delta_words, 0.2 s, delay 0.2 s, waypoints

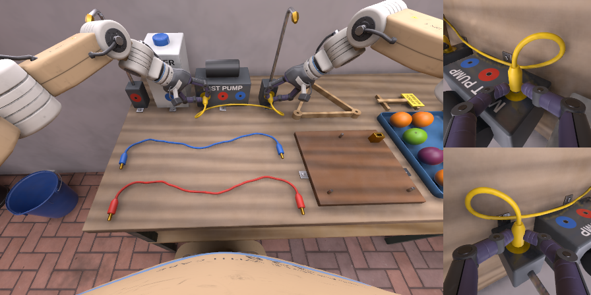R 174 403 499, -48 83 27, -86 -50 0, 10, tips 0 -12 144, 0 14 146. L -65 402 498, 60 74 31, -77 64 -4, 14, tips 0 14 143, 0 -17 144. Base. Head -2 54. Camera 1319, 0 82 58, 100 0 0

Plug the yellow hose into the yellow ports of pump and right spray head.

R away 1 tipaway 0 close 9t500536474i500448455 L right 2 down 1 near 6 tipaway 0 open 1t500499500i500500500 B500500500
